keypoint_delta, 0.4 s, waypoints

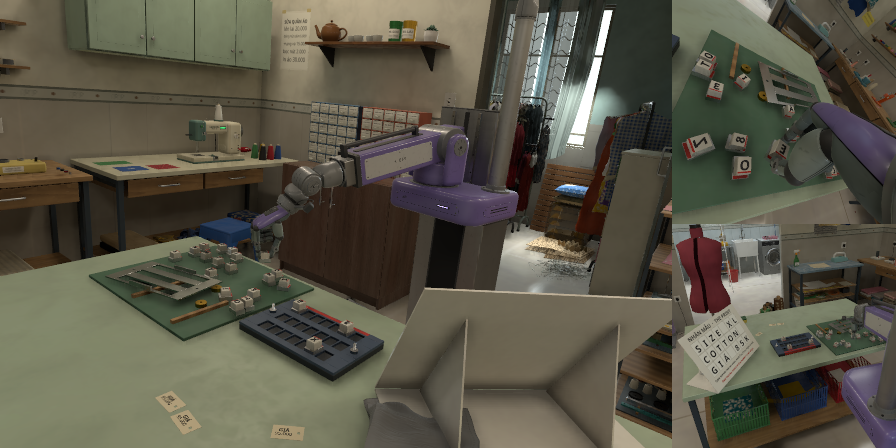R -162 440 1215, 0 100 0, -95 0 -33, 3, tips 15 31 122, 16 65 123, 7 33 78, -8 29 71, -17 31 62. Base. Camera 518, 2 27 96, 100 -8 0

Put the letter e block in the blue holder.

R501492493496500499504500502t501505499i501495499m500500498r500500496l500500499 B500500500
